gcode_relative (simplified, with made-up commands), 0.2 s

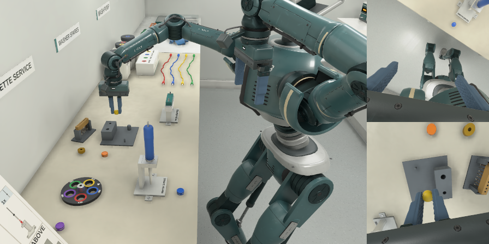R 547 -328 134, 0 -1 -100, 98 -21 1, 18. L 239 193 421, -1 0 -100, 0 -100 0, 110. Base. Camera 589 880 752, -22 -84 -49, -97 25 1

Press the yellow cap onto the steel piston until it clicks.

T1 G91 G1 X-9.1 Y39.7 Z19.3 A0.3 B0.1 C1.8 S0.0
